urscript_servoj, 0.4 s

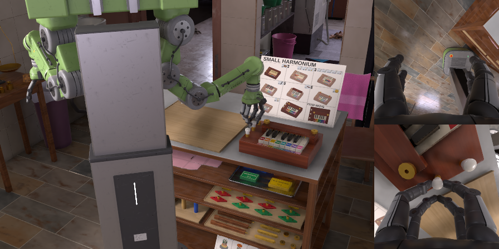R joints 69 -20 54 73 129 136 -50, 213 -541 882, 0 0 -100, -33 94 0, 16, tips 18 -14 147, 18 18 146, -18 6 147, -18 -4 147. L joints 25 -34 89 63 74 -164 139, 398 349 1011, 0 0 -100, 0 -100 0, 126, tips 18 74 147, 18 -74 147, -18 -74 147, -18 74 147. Torso joints 769. Base. Camera -1388 -15 1715, 88 -13 -45, -16 -99 -4
servoj([1.2040, -0.3555, 0.9499, 1.2731, 2.2454, 2.3807, -0.8655]) # right
rq_move(222) # right
set_thumb([0.018, -0.014, 0.147]) # right
set_index([0.018, 0.018, 0.146]) # right
set_middle([-0.018, 0.006, 0.147]) # right
set_ring([-0.018, -0.004, 0.147]) # right
servoj([0.4451, -0.5897, 1.5602, 1.0913, 1.2988, -2.8656, 2.4245]) # left
rq_move(0) # left
set_thumb([0.018, 0.074, 0.147]) # left
set_index([0.018, -0.074, 0.147]) # left
set_middle([-0.018, -0.074, 0.147]) # left
set_ring([-0.018, 0.074, 0.147]) # left
set_torso([0.769])
set_base([0.000, 0.000, 0.0000])

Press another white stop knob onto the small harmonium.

servoj([1.2031, -0.3499, 0.9286, 1.2767, 2.2609, 2.3582, -0.8490]) # right
rq_move(254) # right
set_thumb([0.018, 0.013, 0.132]) # right
set_index([0.018, -0.019, 0.125]) # right
set_middle([-0.018, -0.032, 0.120]) # right
set_ring([-0.018, 0.034, 0.119]) # right
set_base([0.000, 0.000, -0.0003])
